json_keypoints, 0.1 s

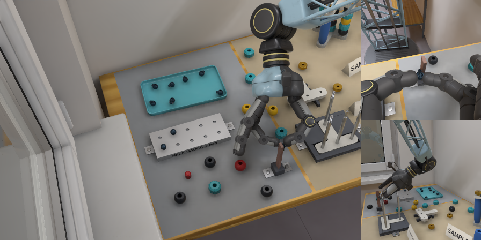R 503 188 859, -79 16 -59, 19 98 0, 7, tips 0 -18 159, 30 94 177, 0 13 160, -30 95 176. Base. Camera -47 462 1715, 62 -6 -78, -19 -98 -8
{"arm": {"points": [598.0, 169.8, 929.7, 500.1, 175.1, 859.2, 505.3, 201.7, 859.2], "thumb": [0.0, -17.6, 158.9], "index": [30.3, 94.1, 176.6], "middle": [0.0, 12.9, 160.0], "ring": [-30.3, 95.2, 175.7]}, "base": [0.0, 0.0, 0.000]}

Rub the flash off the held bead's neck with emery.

{"arm": {"points": [598.1, 169.9, 945.6, 500.9, 178.6, 875.1, 504.7, 198.3, 875.0], "thumb": [0.0, -7.9, 153.1], "index": [30.3, 94.1, 176.7], "middle": [0.0, -2.1, 151.0], "ring": [-30.3, 95.0, 175.8]}, "base": [-0.1, 0.0, 0.000]}
